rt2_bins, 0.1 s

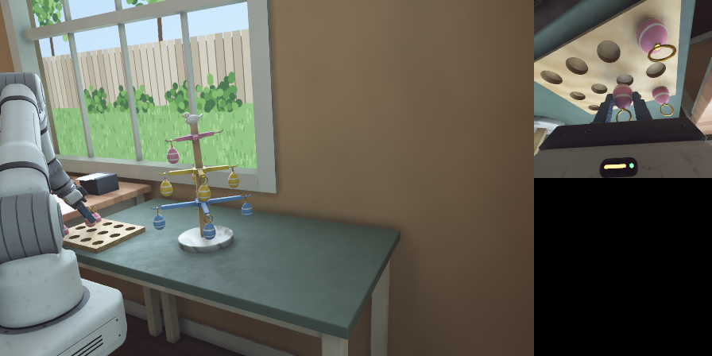R 507 476 66, 43 -15 -89, 33 94 -1, 34. Camera -278 -691 487, 84 48 -24, 48 -88 -5

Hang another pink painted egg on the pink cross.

0 126 117 141 129 132 136 187
